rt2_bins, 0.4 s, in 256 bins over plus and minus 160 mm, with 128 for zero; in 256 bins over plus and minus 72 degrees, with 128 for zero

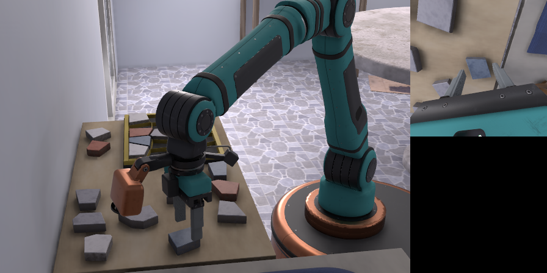R 567 637 846, 0 0 -100, -44 90 0, 62. Camera 548 1505 1423, -2 -91 -41, -100 2 -1

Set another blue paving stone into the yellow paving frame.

0 128 127 119 128 128 128 112
